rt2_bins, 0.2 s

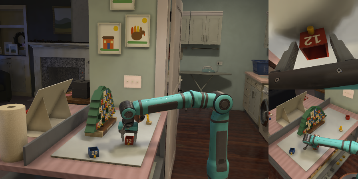R 570 183 43, 7 -37 -93, 98 20 -1, 64. Base. Camera 71 1576 638, 31 -93 -19, -95 -32 2

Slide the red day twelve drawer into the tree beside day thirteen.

0 128 131 127 88 120 130 119 128 128 128
